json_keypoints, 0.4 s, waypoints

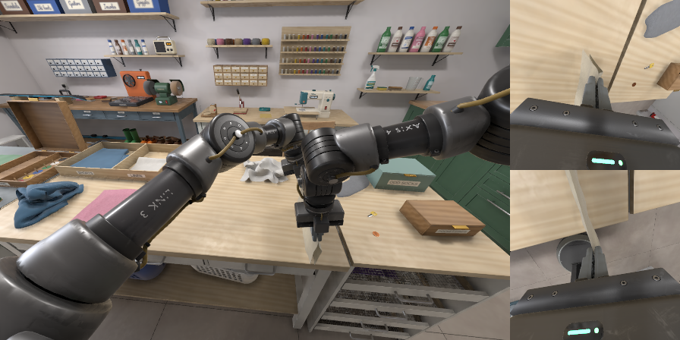R 462 -84 1017, 3 -17 -99, 16 -97 17, 2. L 694 -42 1017, 5 -33 -94, 15 -93 34, 2. Base. Camera 136 21 1451, 80 19 -57, 23 -97 0
{"right": {"points": [458.2, -64.2, 1135.3, 459.8, -73.6, 1015.1, 463.3, -95.2, 1018.9]}, "left": {"points": [688.5, -2.3, 1129.7, 696.1, -52.5, 1020.5, 692.8, -31.9, 1013.0]}, "base": [0.0, 0.0, 0.000]}

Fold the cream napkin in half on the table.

{"right": {"points": [457.1, -63.7, 1135.2, 458.4, -74.7, 1015.3, 461.3, -94.2, 1018.7]}, "left": {"points": [688.1, -4.7, 1128.6, 695.4, -54.7, 1019.3, 692.7, -36.1, 1012.4]}}
